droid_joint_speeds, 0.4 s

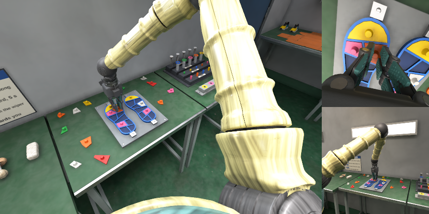R joints 126 25 31 100 -55 -50 37, 768 -183 907, -1 0 -100, 11 -99 0, 16. Torso joints 629. Base. Camera 121 -46 1482, 61 -39 -69, -54 -84 0

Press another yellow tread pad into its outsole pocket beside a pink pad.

[-0.07, -0.10, 0.15, -0.27, 0.14, -0.18, -0.05, 0.79, -0.001, 0.000, 0.000, 0.000]
